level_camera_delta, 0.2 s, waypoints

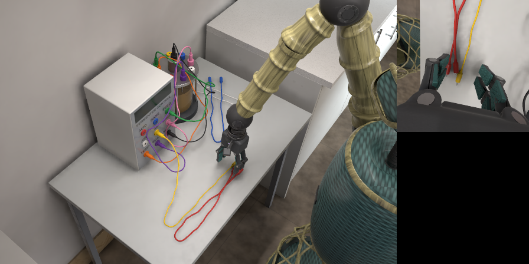R 140 1229 902, -5 100 -5, -73 0 68, 66. Base. Camera 1283, 1 76 65, 100 -2 0

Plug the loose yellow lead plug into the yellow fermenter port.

R492503493500500499460 B500500500
